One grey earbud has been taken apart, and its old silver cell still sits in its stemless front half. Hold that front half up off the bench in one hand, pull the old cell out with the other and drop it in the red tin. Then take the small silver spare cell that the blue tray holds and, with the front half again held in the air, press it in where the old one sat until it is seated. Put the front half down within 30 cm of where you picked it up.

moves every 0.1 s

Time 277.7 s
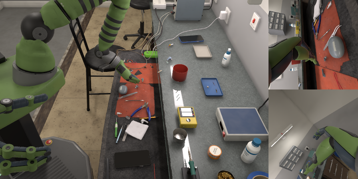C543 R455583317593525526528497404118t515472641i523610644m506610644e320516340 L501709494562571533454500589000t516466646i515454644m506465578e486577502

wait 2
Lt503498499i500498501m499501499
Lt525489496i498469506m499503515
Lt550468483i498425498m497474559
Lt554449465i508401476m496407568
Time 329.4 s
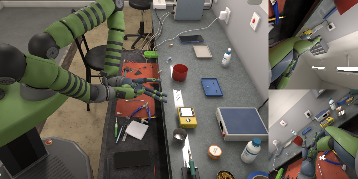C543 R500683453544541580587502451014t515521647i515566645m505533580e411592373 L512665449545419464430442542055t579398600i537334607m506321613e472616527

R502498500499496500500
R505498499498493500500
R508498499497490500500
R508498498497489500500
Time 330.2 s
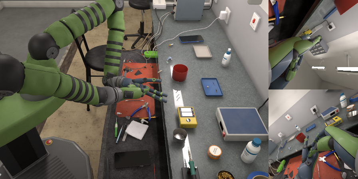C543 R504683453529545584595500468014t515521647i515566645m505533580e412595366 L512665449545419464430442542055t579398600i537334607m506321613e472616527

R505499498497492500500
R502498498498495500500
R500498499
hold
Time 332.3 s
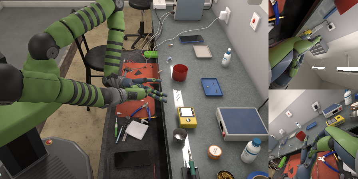C543 R505682452521546586596506473014t515521647i515566645m505533580e413598360 L512665449545419464430442542055t579398600i537334607m506321613e472616527

R490492511504500515500
R489493513503500513500
R490495512502499509500
R491497509
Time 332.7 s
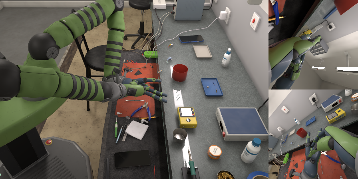C543 R501680456515546588595519474014t515521647i515566645m505533580e412595361 L512665449545419464430442542055t579398600i537334607m506321613e472616527

R494498505
hold
hold
hold
hold
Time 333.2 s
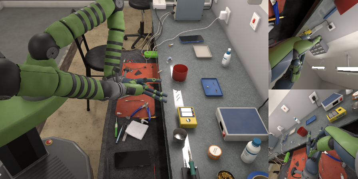C543 R501680457514546588595521475014t515521647i515566645m505533580e412595362 L512665449545419464430442542055t579398600i537334607m506321613e472616527

R497499499500505498500
R496500497500511496500
R495500495499515493500
R495501493499517492500
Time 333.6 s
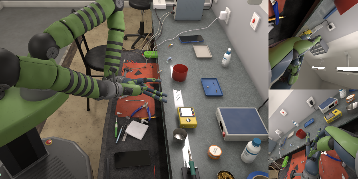C543 R500680456524545586592517465014t515521647i515566645m505533580e411591367 L512665449545419464430442542055t579398600i537334607m506321613e472616527

R496501492499514493500
R496501493499511494500
Re497495517
R497500499500504498500
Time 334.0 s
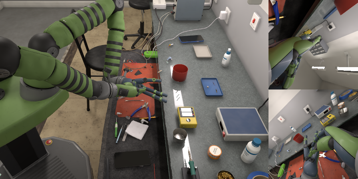C543 R500681454537544582588511455014t515521647i515566645m505533580e409587375 L512665449545419464430442542055t579398600i537334607m506321613e472616527

hold
hold
R499499500500500500500
hold
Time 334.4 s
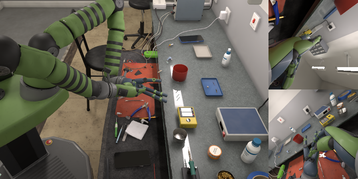C543 R500681454538544582588511454014t515521647i515566645m505533580e409587376 L512665449545419464430442542055t579398600i537334607m506321613e472616527

hold
R499498501503495500500
R500498503505491501500
R501498504508486501500
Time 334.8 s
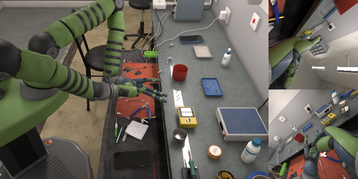C543 R500681454535542584590512457014t515521647i515566645m505533580e410588373 L512665449545419464430442542055t579398600i537334607m506321613e472616527

R501498504510483501500
R500498503510484501500
R498499502508487501500
R496499500
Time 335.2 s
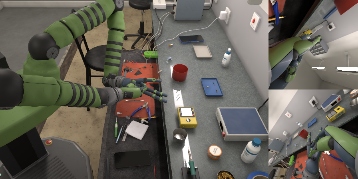C543 R500680456519534592595517475014t515521647i515566645m505533580e413600358 L512665449546419464430442542055t579398600i537334607m506321613e472616527

R495499500
R493499499
R493500499501499500500
R493500498
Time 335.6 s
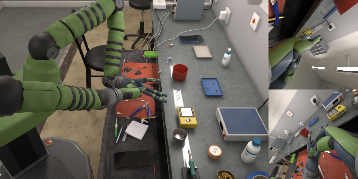C543 R498680456516532593596517477014t515521647i515566645m505533580e413602354 L512665449545419464430442542055t579398600i537334607m506321613e472616527

R494500498
hold
R495499500
R496498500i500498499
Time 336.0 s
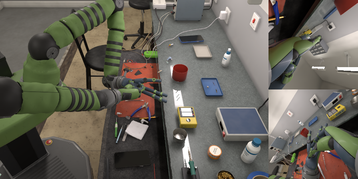C543 R497681456516532593596518477014t515521647i515566645m505533580e413603353 L512665449545419464430442542055t579398600i537334607m506321613e472616527

R497497500i500497499
R499494500
R501493499500499499500i499500500
R505495499500496494500i500502501
